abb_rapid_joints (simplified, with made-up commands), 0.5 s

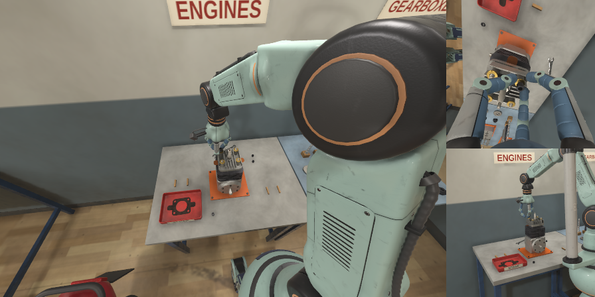R joints -21 16 101 -3 57 33, 444 166 268, 1 0 -100, 98 -19 1, 23, tips 0 -16 145, 17 10 147, -15 17 148. Torso joints 296. Base. Head -8 50. Camera 49 200 744, 64 -9 -77, -14 -99 0
MoveAbsJ [-20.6,16.2,100.5,-2.5,56.8,33.0], v10, fine, tool0;
g_MoveTo 22.7;
Set_thumb [0.0,-15.5,145.1];
Set_index [17.0,9.8,147.0];
Set_middle [-15.4,17.1,147.6];
Set_torso [295.9];
Set_base [0.0,0.0,0.0];
Set_head [-8.0,49.9];

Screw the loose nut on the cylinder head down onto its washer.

MoveAbsJ [-17.2,17.0,99.2,-1.9,57.5,29.3], v60, fine, tool0;
g_MoveTo 22.0;
Set_thumb [0.0,-18.5,145.9];
Set_index [15.4,10.2,145.8];
Set_middle [-16.6,10.7,147.1];
Set_base [-0.3,0.1,0.0];
